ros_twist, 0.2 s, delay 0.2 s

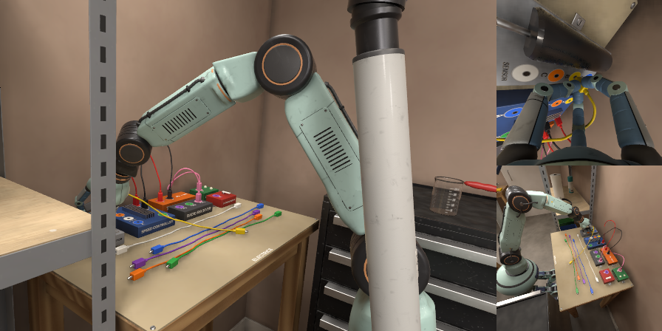R 617 138 57, 62 -1 -78, 78 3 62, 6, tips 0 -6 143, 12 5 145, -12 5 145. Base. Camera -112 595 356, 53 -83 -19, -83 -55 8

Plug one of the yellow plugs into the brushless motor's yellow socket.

twist: {linear: {x: 0.000, y: 0.000, z: 0.000}, angular: {x: 0.00, y: 0.00, z: 0.00}}
gripper: {position: 0.027}
thumb: {thumb_x: 0.000, thumb_y: -0.007, thumb_z: 0.002}
index: {index_x: 0.007, index_y: 0.006, index_z: 0.001}
middle: {middle_x: -0.008, middle_y: 0.012, middle_z: 0.000}
cmd_vel: {linear: {x: 0.000, y: 0.000}, angular: {z: 0.00}}
